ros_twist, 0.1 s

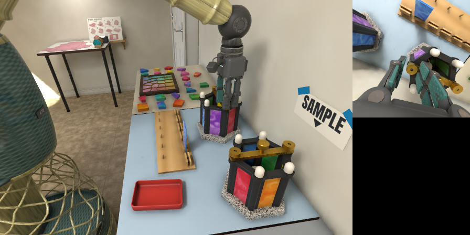R 866 -125 171, 0 0 -100, -16 99 0, 36. Camera 651 -689 480, 7 84 -53, 99 -11 -5

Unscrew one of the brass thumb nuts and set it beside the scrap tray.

twist: {linear: {x: 0.000, y: -0.001, z: 0.000}, angular: {x: -0.01, y: -0.03, z: -0.01}}
gripper: {position: 0.036}
